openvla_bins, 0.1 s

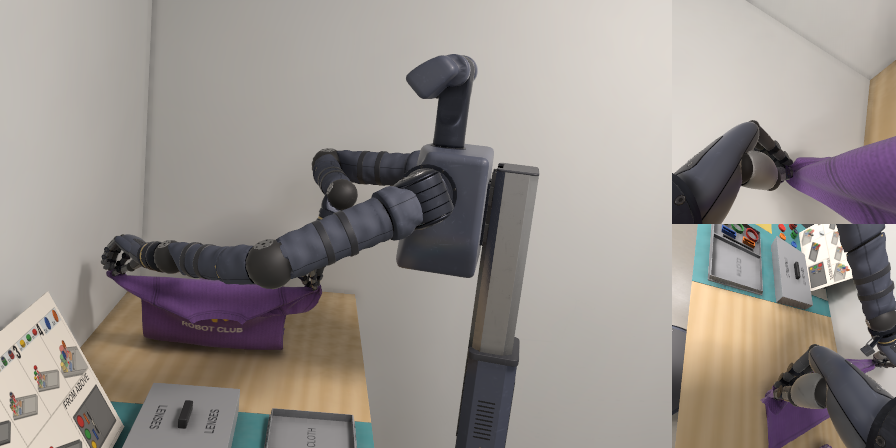R -50 141 1836, -5 86 51, -65 37 -67, 0, tips 15 40 126, 20 53 126, 4 51 126, -12 47 121, -28 49 109. L -521 105 1825, -69 58 43, 33 79 -52, 0, tips 12 -38 125, 18 -50 125, 3 -50 125, -12 -47 122, -27 -49 109. Base. Camera 1536, 9 -97 -21

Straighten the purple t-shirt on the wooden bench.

128 139 120 124 129 128 0 128 128 128 128 128 128 128 128 128 128 128 128 128 128 128 127 139 120 126 124 125 0 128 128 128 128 128 128 128 128 128 128 128 128 128 128 128 128 128 128
